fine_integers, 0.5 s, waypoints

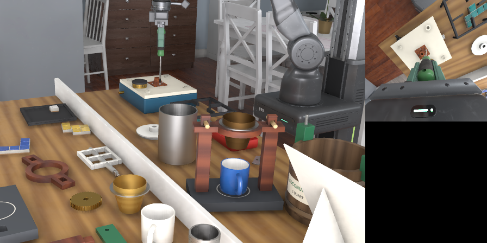R 443 -356 1016, 0 0 -100, 45 89 0, 33. Base. Camera 1314 1323 1403, -47 -81 -34, -87 49 4
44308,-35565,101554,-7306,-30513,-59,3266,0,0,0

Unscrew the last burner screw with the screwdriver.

44305,-35413,101648,-22911,-21449,48,2303,2,1,-1
